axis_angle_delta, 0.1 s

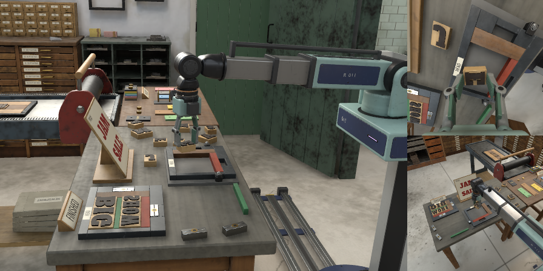R 730 91 953, 0 0 -100, -92 -38 0, 47. Camera 861 1327 1395, -14 -94 -32, -99 14 3

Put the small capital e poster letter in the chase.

position: -4.0 5.2 -0.7; rotation: 0.00 0.00 -1.00 17.5; gripper: 3.6
